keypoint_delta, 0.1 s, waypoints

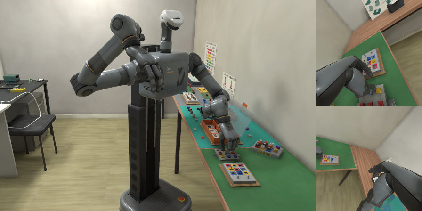R -34 210 807, 0 100 0, 74 0 -67, 96, tips 17 -13 122, 29 106 123, 6 107 125, -18 107 121. L 341 582 996, 0 100 4, -40 -4 91, 9, tips 17 -29 123, 25 -64 125, 6 -44 74, -13 -40 67. Base. Camera 644, 1 34 94, 100 -2 0

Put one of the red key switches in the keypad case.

R500501500500500500500500500 L495510548499501498501499490t499500500i500499501m500500500r500500500 B500500500
